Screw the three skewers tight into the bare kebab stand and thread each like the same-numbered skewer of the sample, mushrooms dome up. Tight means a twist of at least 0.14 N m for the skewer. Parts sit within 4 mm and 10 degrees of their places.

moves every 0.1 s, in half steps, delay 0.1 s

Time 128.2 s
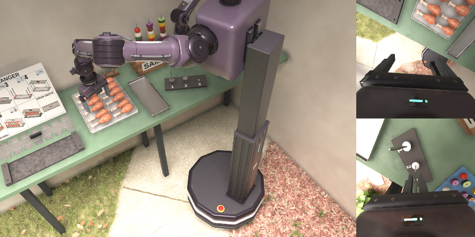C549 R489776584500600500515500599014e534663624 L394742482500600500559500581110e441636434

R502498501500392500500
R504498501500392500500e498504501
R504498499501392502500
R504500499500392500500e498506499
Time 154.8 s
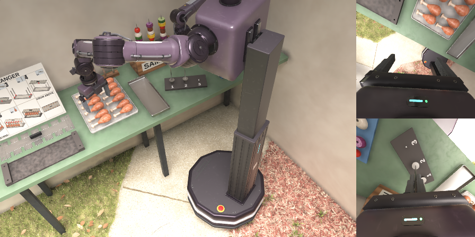C549 R489777584500600500470500405005e544682626 L394742482500600500559500581110e441636434

hold
hold
hold
R502496501500498500500
R502482501500488500500e492476502
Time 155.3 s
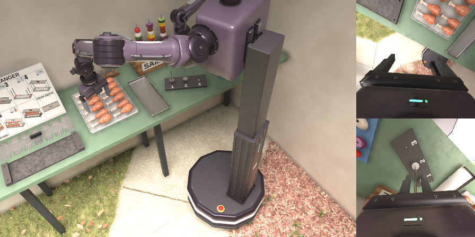C549 R489776584500600500470500404026e544682626 L394742482500600500559500581110e441636434

R502462501500474500500e489450507
R504434499500454500500e487428505
R507416502500438500500e496410507
R517416516500432500500e515414509
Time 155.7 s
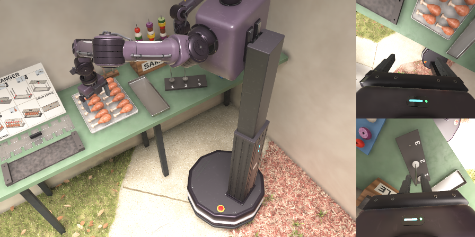C549 R489768584500600500491500400026e542672627 L394742482500600500559500581110e440636434

R530432536499434498500e540440510
R549460564500440500500e575466518
R566482588500446500500
R575496600500448500500
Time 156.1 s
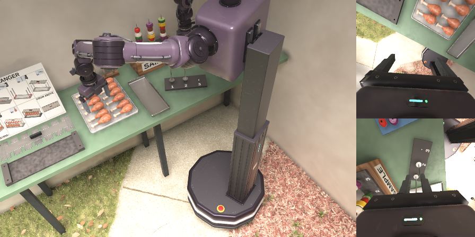C549 R495754592500600500540500408026e553658630 L394742482500600500559500581110e441637434

R578504604500450500500
R578502604500450500500
R578502604502450499500
R576504604502450499500
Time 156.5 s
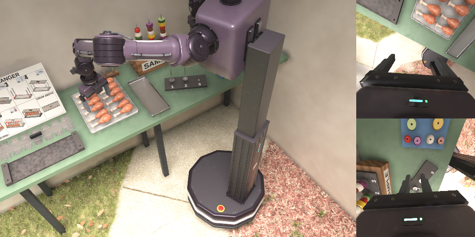C549 R511754615500600499571500430026e579659632 L394742482500600500559500580110e440636434

R576504602502450499500
R578502604502450499500
R578502604500450500500
R576502604500450500500
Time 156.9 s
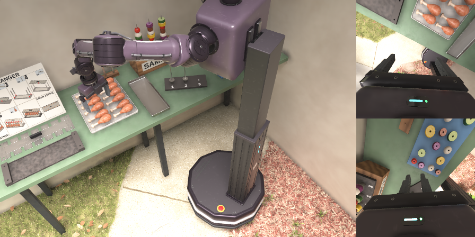C549 R528754638500600500592500462026e598663627 L394742482500600500559500581110e440636434

R576504604502450499500
R578504602502450499500
R576502602502450499500
R576502602502450499500
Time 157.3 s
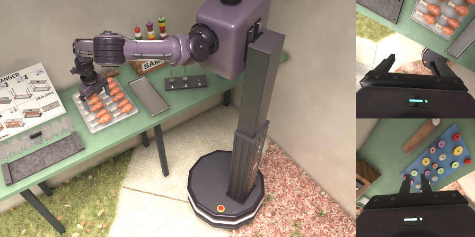C549 R545756662500600499600500499026e604665623 L394742482500600500559500581110e440636434

R575502600502450499500
R571502597502452499500e457488519
R562502587502456499500e446484524
R547500570502466499500
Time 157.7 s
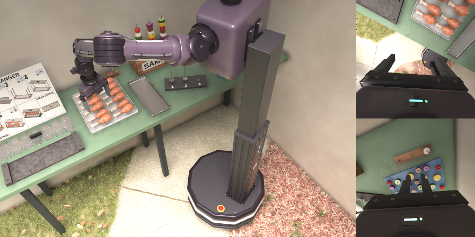C549 R562757685500600499594500535026e599664626 L394742482500600500559500581110e440636434

R535502547502476499500
R522502527502484499500
R511500512502492499500
hold
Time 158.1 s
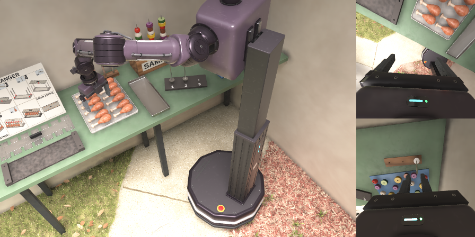C549 R570758697500600499585500553026e590663629 L394742483500600500559500580110e440636434

R501498498
hold
hold
hold
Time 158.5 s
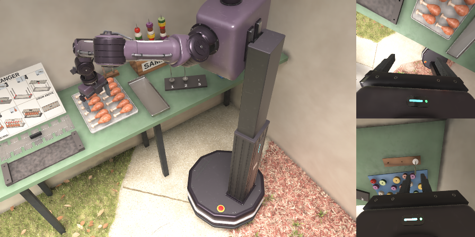C549 R571758698500600500584500554026e589663630 L395742482500600500559500581110e440636434

R501498496
R500498494
R499498490
hold
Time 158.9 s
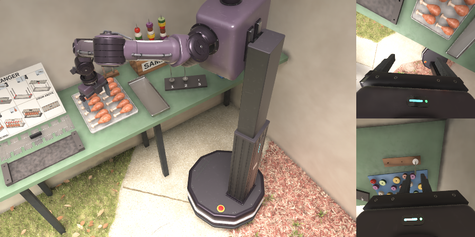C549 R570758698500600500584500554026e589663629 L394742482500600500559500581110e440636434

R501498496
hold
hold
R501508498
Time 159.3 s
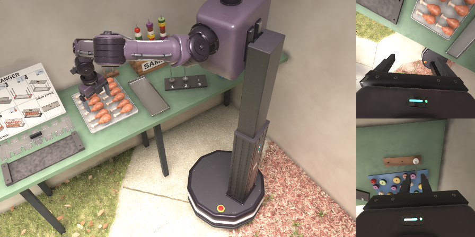C549 R570758697500600500584500554026e590663629 L394742482500600500559500581110e440636434

R501520498
R501536498e482526503
R501552498e478536504
R503562497
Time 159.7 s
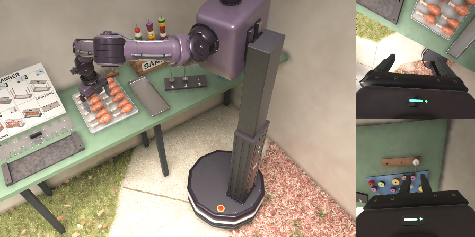C549 R570765697500600500584500554026e588666630 L394742482500600500559500581110e440636434

R499560498
R501548498
R501530498
R501514496
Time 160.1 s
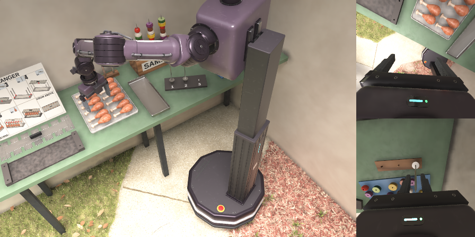C549 R571777697500600499584500554026e583673631 L394742482500600500559500581110e440636434

hold
hold
hold
hold
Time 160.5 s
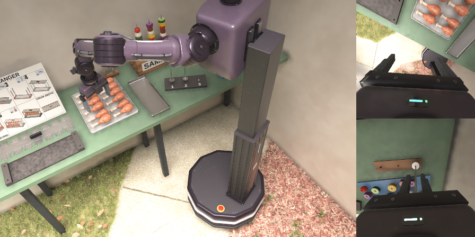C549 R571778697500600500584500554026e583674631 L394742482500600500559500581110e440636434

hold
R499496498500500500474
hold
R501498496
hold
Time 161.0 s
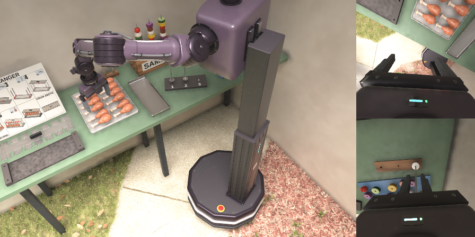C549 R570778698500600500584500554021e582674631 L394742482500600500559500581110e440636434

hold
hold
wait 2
R501486496
R500474494500498500500
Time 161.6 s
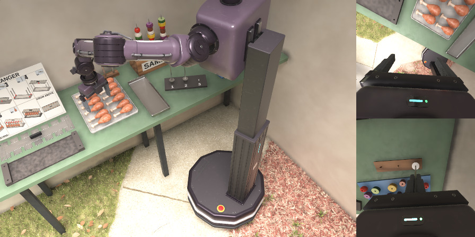C549 R571778697500600500584500554005e583674631 L394742482500600500559500581110e440636434

R496456486500488500500
R487442472500474500500
R474442447500452500500
R462452425500432500500
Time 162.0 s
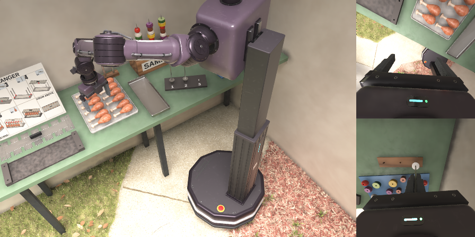C549 R569770695501600500578500562005e589669629 L394742483500600500559500580110e440636434

R451470405498422501500
R443486393498420501500
R440494387498418501500
R438498388498418501500
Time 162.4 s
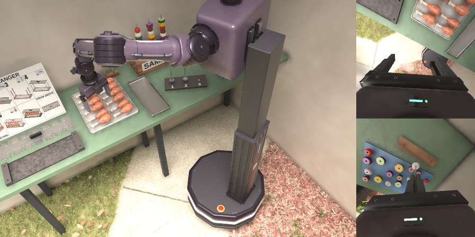C549 R559763676501600501533499595005e604666624 L395742482500600500559500581110e440636434

R438500388498418501500
R438498386498418501500
R439498386498418501500
R442500387498420501500
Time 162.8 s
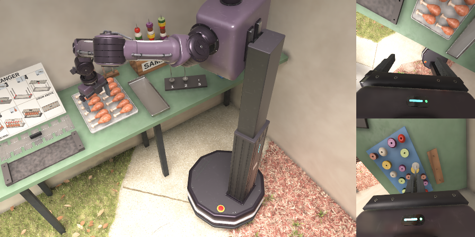C549 R545763651501600501469499595005e607666622 L394742482500600500559500581110e440636434

R440498387498420501500e460490523
R440498387498418501500e445490527
R440498389500418500500e429488529
R440500389500420500500e413490533
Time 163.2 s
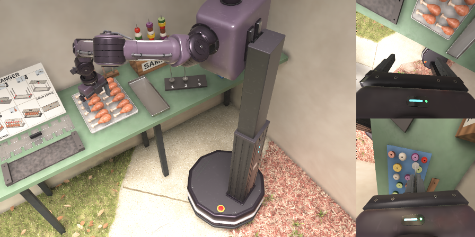C549 R531763626500600501419500558005e599665626 L394742482500600500559500581110e440636434

R439498390498420501500e396488531
R443500391498422501500e386490523
R450508403500434500500e384496514
R458516418500450500500
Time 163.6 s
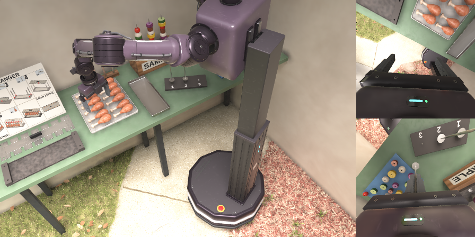C549 R518763602500600501400500500005e577663632 L394742482500600500559500581110e440636434

R469526438498470501500
R480532456498488501500
R489528474
R494518485
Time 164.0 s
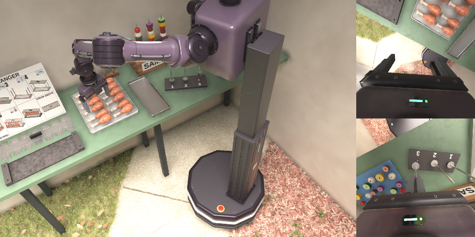C549 R510769587501600500403501474005e558666632 L394742482500600500559500581110e441636434

R498508494
hold
hold
hold
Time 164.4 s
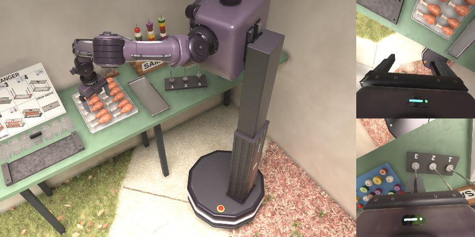C549 R509772585500600500403500474005e555667631 L394742482500600500559500581110e441636434

hold
R504498501
R505500505
hold
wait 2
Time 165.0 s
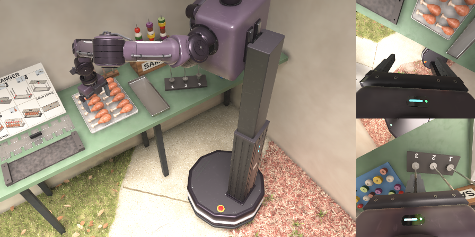C549 R509772586500600500403500474005e555667631 L394742482500600500559500581110e441636434

R502500499
R502504499
R502508499
R502510501
R502510501
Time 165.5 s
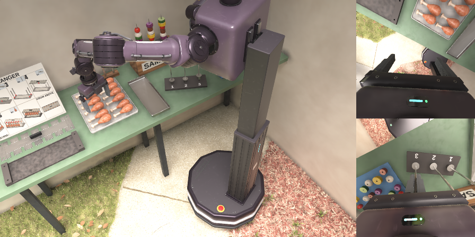C549 R509773586500600500403500474005e555668631 L394742482500600500559500581110e441636434

R502510499
R502498499
hold
hold
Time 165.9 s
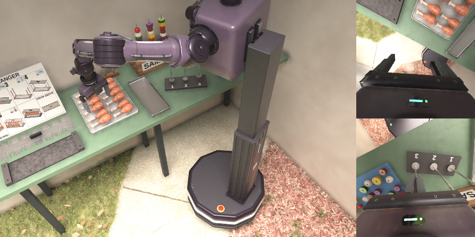C549 R509774586500600500403501474005e555668631 L394742482500600500559500581110e440636434

R504498501
hold
hold
R502496499
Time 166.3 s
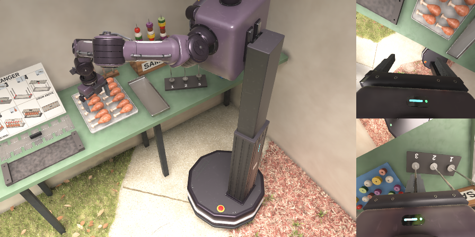C549 R509774586500600500403500474005e555668631 L394742482500600500559500580110e441636434

R502492499
R502490499
hold
R504502499
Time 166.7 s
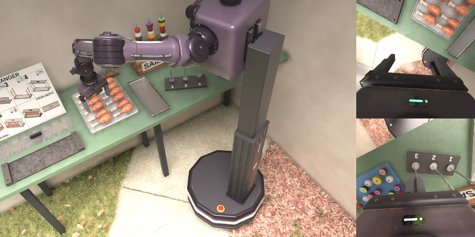C549 R509773586500600500403500474005e555668631 L394742482500600500559500581110e441636434

R504506499
R502508499
R502510501
R502510501
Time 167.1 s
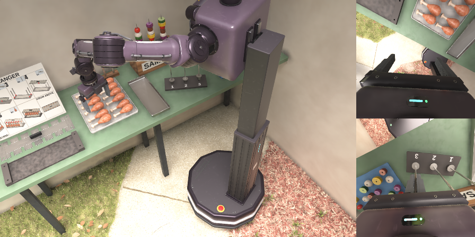C549 R509774586500600500403500474005e555668631 L394742482500600500559500581110e441636434

R502510501
R504508499
R502498499
R502498501
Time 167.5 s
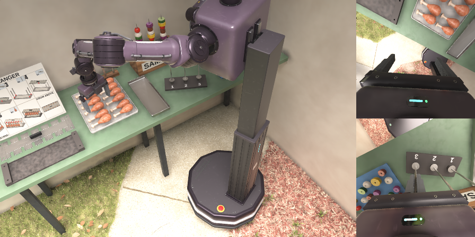C549 R509776585500600500403500474005e554670631 L394742482500600500559500581110e441636434

hold
hold
hold
hold
R502498501500506500500
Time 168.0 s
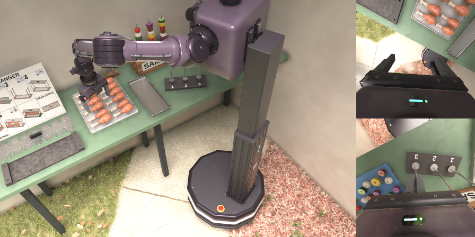C549 R509776585500600500403500474005e554670631 L394742482500600500559500581110e441636434

R502496501500546500500
R502496501500588500500
R502496501500604500500
R502496501500608500500
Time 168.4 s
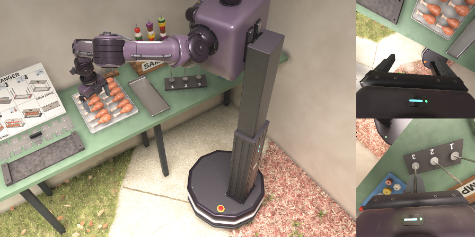C549 R509776585500600500402500519005e556671631 L394742482500600500559500581110e441636434

R502496501500608500500e506510500
R502496501500608500500
R502496501502608499500
R504498501502608499500
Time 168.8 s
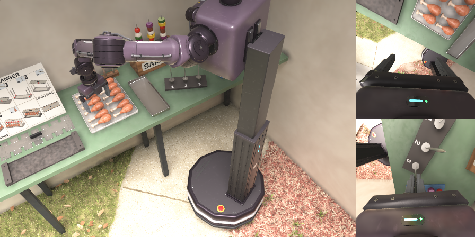C549 R509776585500600500448500585005e558675631 L394742482500600500559500581110e441636434

R504496501501608502500e506508498
R504496501501608502500
R502496501500608500500
R502498501500610500500
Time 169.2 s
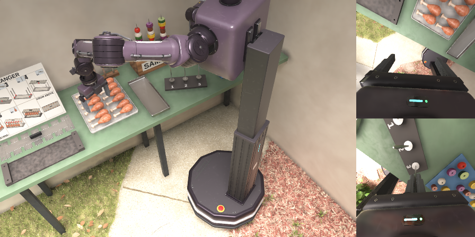C549 R509776586500600500528500596005e559677631 L394742482500600500559500581110e441636434

R504498501502608501500
R504498501502608501500e502508499
R502498501500608500500
R502496501502608499500
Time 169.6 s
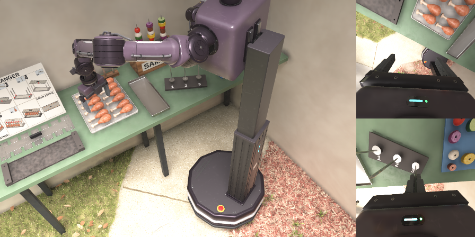C549 R509776586500600500590500544005e561680631 L394742482500600500559500581110e441636434

R504496501502608499500
R502498501500608500500e499506498
R502498501500608500500
R502498501502608499500e498504501
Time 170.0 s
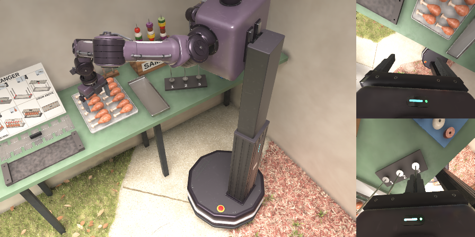C549 R509776586500600500593500463005e562683630 L394742482500600500559500581110e441636434

R502498501500608500500e494492502
R502498501500608500500
R502498501500608500500
R502498501501610502500e504506499
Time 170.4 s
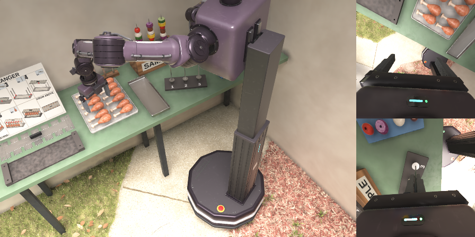C549 R509776586500600500535500406005e562683630 L394742482500600500559500581110e440636434

R502498501501610502500e494490502
R502498501501600502500
R502498501500562500500
hold
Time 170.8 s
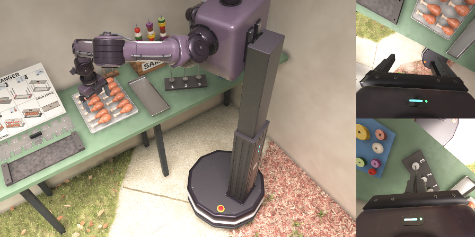C549 R509776585500600500460500408005e563683630 L394742482500600500559500581110e440636434

hold
hold
R502498501501500502510
R502498501501500502509
hold
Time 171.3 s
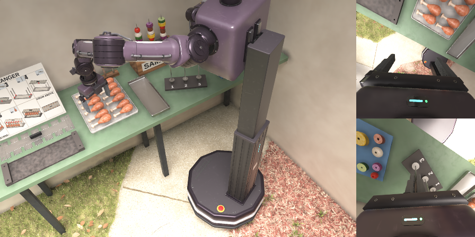C549 R509776585500600500456500410005e563683630 L394742482500600500559500581110e440636434

hold
hold
hold
R504500499500474500500
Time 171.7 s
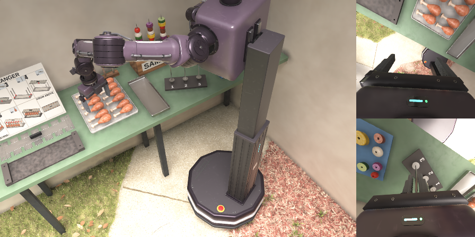C549 R509776586500600500457500410014e563683630 L394742482500600500559500581110e440636434

R504500499500430500500e488486501
R502498499500402500500
R502498499502394499500
R502500499502392499500
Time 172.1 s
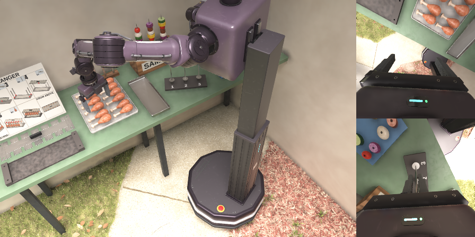C549 R509776586500600500511500401014e562681631 L394742482500600500559500581110e441636434

R502500499500390500500
R504498501500390500500e490484501
R504498501500392500500
R502500499500392500500
